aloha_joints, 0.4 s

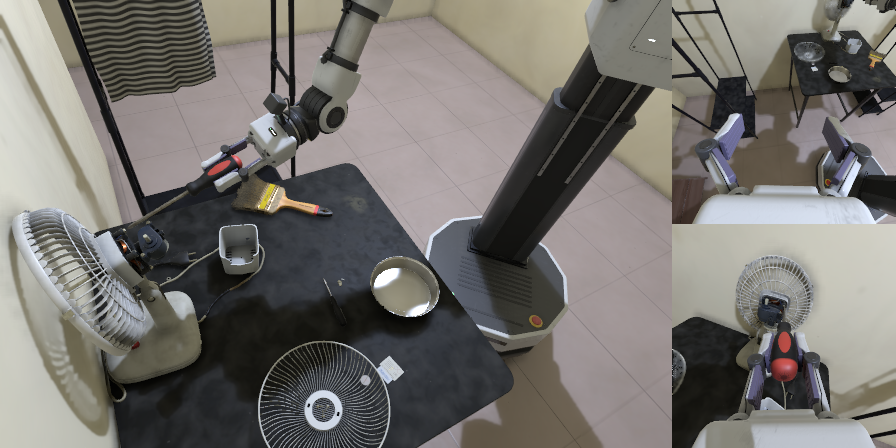R joints 110 50 77 -15 49 155, 646 -733 1052, 81 -54 -22, -48 -83 28, 25. L joints 151 46 120 60 -23 40, 545 273 1194, 51 -69 -51, -81 -58 -2, 96. Torso joints 797. Camera 1068 -445 1533, -63 -12 -77, -30 95 10
[2.641, 0.794, 2.097, 1.041, -0.406, 0.693, 1.00, 1.915, 0.880, 1.346, -0.257, 0.856, 2.698, 0.26, 0.797]

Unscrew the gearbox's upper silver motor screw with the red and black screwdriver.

[2.639, 0.792, 2.096, 1.044, -0.407, 0.691, 1.00, 1.894, 0.867, 1.315, -0.254, 0.843, 2.720, 0.01, 0.797]
